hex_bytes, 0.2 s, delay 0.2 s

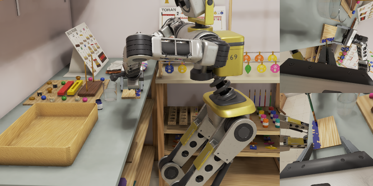R -62 574 1851, -3 67 -74, -100 0 4, 89. L -42 503 1679, 3 63 78, 2 -78 63, 5. Base. Camera 591, -1 31 95, 100 4 0

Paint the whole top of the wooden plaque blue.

8008008008008008004888017B47A4800800800FFF800800800
